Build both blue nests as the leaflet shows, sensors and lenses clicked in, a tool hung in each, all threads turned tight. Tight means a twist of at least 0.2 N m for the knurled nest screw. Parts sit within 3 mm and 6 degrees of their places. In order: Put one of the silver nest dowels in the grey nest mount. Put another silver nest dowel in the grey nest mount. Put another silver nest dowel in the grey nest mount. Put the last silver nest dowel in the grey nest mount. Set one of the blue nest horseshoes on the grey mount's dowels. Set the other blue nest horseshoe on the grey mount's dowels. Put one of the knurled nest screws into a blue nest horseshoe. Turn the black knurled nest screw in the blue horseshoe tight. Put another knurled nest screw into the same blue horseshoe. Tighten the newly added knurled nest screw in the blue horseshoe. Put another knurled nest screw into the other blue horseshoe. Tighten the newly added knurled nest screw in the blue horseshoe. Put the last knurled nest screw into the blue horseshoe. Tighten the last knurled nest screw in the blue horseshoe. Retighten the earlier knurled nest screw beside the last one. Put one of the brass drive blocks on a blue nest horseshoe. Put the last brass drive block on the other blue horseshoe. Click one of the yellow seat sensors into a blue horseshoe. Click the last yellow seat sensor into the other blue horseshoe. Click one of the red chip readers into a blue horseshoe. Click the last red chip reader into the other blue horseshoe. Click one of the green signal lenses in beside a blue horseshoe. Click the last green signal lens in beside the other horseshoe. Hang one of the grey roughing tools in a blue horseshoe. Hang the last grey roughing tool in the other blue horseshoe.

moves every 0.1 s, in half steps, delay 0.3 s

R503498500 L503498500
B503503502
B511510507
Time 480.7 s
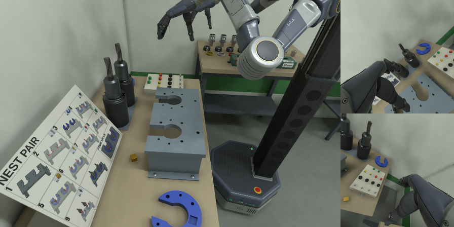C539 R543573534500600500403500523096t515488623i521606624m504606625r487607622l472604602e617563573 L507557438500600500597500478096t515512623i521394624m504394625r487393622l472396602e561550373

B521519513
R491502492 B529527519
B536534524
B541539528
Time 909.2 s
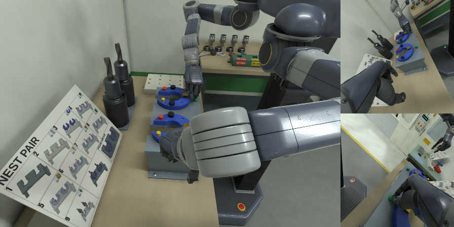C539 R533622434502600495513495401000t515540624i517551625m506543570r490541563l479540557e532556538 L511590316500600500529500404034t515487624i515420625m506456574r490460566l479461559e589543306

hold
Rt501505498i500497499m500500501r500499500l500499500
Rt501493500i498511501m500500503r500500502l501499502
Rt501486500i498520501m500500504l501499503
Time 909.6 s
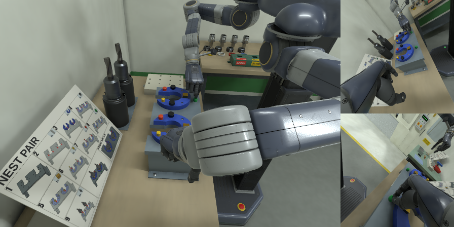C539 R533621434502600495513495401000t514540624i518549625m506543570r490541562l478540556e532556538 L511590316500600500529500404034t515487624i515420625m506456574r490460566l479461559e589543306

Rt501485500i498520501m500500503r500500502l500500502
Ri499513500r500500502l500500502
hold
hold
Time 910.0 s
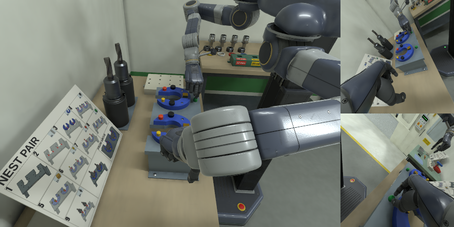C539 R533621434502600495513495401011t515528624i516565626m506543574r490541564l479539558e532556538 L511590316500600500529500404034t515487624i515420625m506456574r490460566l479461559e589543306

hold
hold
hold
hold
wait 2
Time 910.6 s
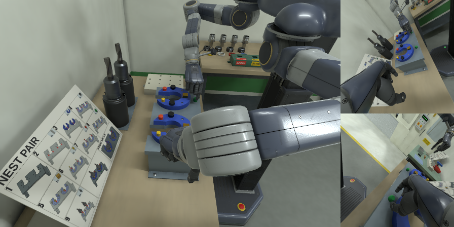C539 R533621434502600495513495401018t515524624i515570626m506543574r490541566l479539560e532556538 L511590316500600500529500404034t515487624i515420625m506456574r490460566l479461559e589543306

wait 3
R501508501
R501518501
R503520503e499508496
R503518503e497502497
R501510501e497500497
Re499500499
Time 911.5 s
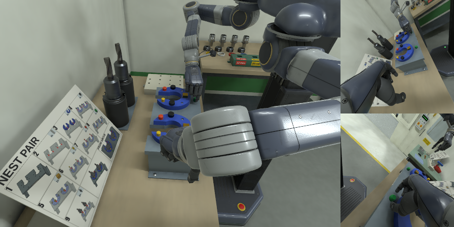C539 R533624434502600495513495401018t515524624i515570626m506543574r490541566l479539560e532557538 L511590316500600500529500404034t515487624i515420625m506456574r490460566l479461559e589543306

hold
hold
Rt500505500i500494499
hold
Ri500494500
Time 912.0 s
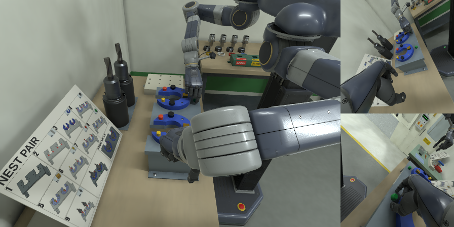C539 R533626434502600495513495401018t515524624i515570626m506543574r490541566l479539560e532557537 L511590316500600500529500404034t515487624i515420625m506456574r490460566l479461559e589543306

Rt500504500i500496500
Rt499504500i500496500
Ri500495500
Rt500499500i500499500
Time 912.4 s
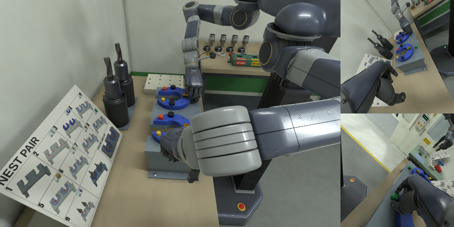C539 R533626434502600495513495401011t516528624i516564625m506543574r490541566l479539560e532557537 L511590316500600500529500404034t515487624i515420625m506456574r490460566l479461559e589543306

Rt501505498i501494498m500500499l500500499
Rt501511497i502488496m500500497r500500497l500500497
Rt501516495i502485494l501500497
R503500503t501514496i502485495m500500497
Rt501514496m500500497r500500497l501501497
Rm500500497
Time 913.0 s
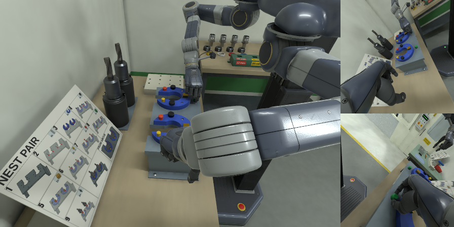C539 R533626434502600495513495401007t515531624i516561625m506544572r490541564l479539558e532557537 L511590316500600500529500404034t515487624i515420625m506456574r490460566l479461559e589543306

Rm500500497r500500497
Rm500500497r499500497l500500498
hold
R503498503i503485495m500500497r500501497l500500498
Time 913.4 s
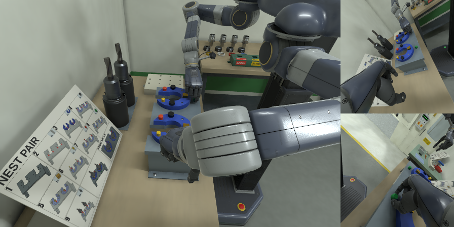C539 R533626434502600495513495401006t515532624i515561625m506544568r491541560l479540555e532557537 L511590316500600500529500404034t515487624i515420625m506456574r490460566l479461559e589543306

R503494503
R501492501m500500497l500501499
hold
R504494501m500501498r499501499l500501499
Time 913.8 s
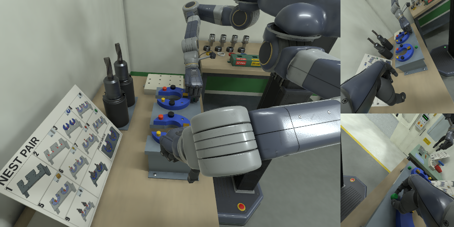C539 R533626434502600495513495401006t515532624i516562625m506544565r490541557l479540552e532557537 L511590316500600500529500404034t515487624i515420625m506456574r490460566l479461559e589543306

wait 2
Rt501510497i501488496
Rt500504499i500496499
Rt500499500i500501500
Rt500498500i500502500
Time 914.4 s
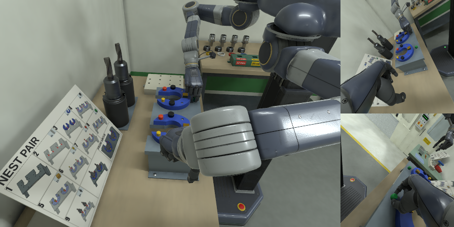C539 R533625434502600495512495401007t515532624i516562625m506545562r490542556l478541551e532557537 L511590316500600500529500404034t515487624i515420625m506456574r490460566l479461559e589543306

Rt500497500i500504500
Rt500496500i500505500
Rt500489500i500512500m500501504r500499504l500499504
Rt500489500m500498507l500499503
Ri499508500m500499508r500499507l501498506
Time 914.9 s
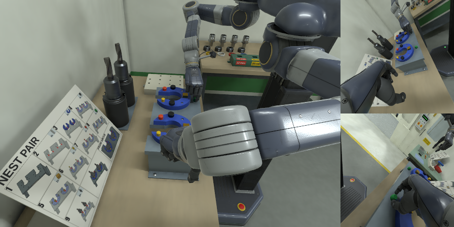C539 R533625434502600495513495401011t515529624i516565626m506545562r490542556l478541551e532557537 L511590316500600500529500404034t515487624i515420625m506456574r490460566l479461559e589543306

Ri499503500m500499507r500499505l501499504
Rm500500505r500499505l501499504
Rr500500502
Rr500500502l500500502
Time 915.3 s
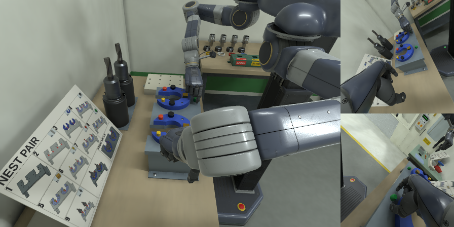C539 R533625434502600495513495401026t515519624i516575626m506543569r490541561l478540555e532557537 L511590316500600500529500404034t515487624i515420625m506456574r490460566l479461559e589543306

hold
R501496501
R501486501
R501472501
R501448501
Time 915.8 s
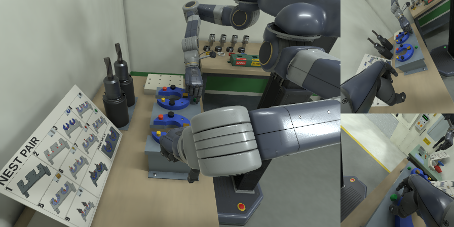C539 R533625434502600495513495401028t515517624i515576626m506543574r490540566l478539560e532557537 L511590316500600500529500404034t515487624i515420625m506456574r490460566l479461559e589543306

R503426503
R503416503e503456506
R504418501e503456503 Le497498500
R503440500e501470501
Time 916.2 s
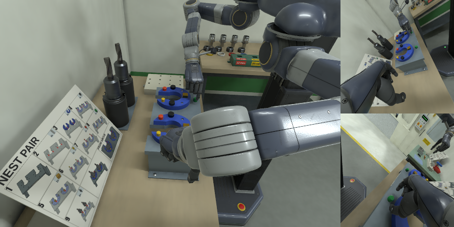C539 R533618434502600495513495401028t515517624i515576626m506543574r490540566l478539560e532554538 L511590316500600500529500404034t515487624i515420625m506456574r490460566l479461559e589543306

R501464501
R501482501
hold
hold
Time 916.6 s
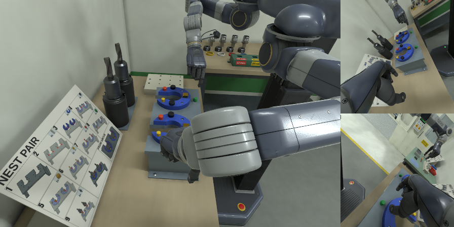C539 R533601434502600495513495401028t515517624i515576626m506543574r490540566l478539560e533544539 L511590316500600500529500404034t515487624i515420625m506456574r490460566l479461559e589542306

hold
B503503500
B511512500
R500500500 B521524499
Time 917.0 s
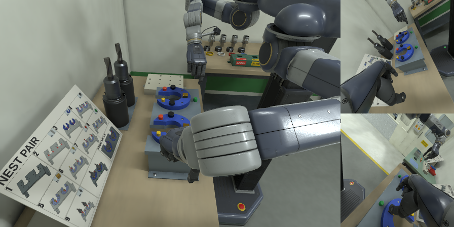C539 R533600434502600495513495401028t515517624i515576626m506543574r490540566l478539560e533544539 L511590316500600500529500404034t515487624i515420625m506456574r490460566l479461559e589542306

B529532499
B532535499
B529532500
B520522500
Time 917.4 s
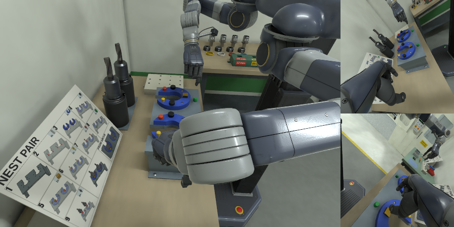C539 R525599427502600495512495401028t515517624i515576626m506543574r490540566l478539560e525544531 L503589309499600500529500404034t515487624i515420625m506456574r490460566l479461559e580542297

B509510500
hold
hold
hold
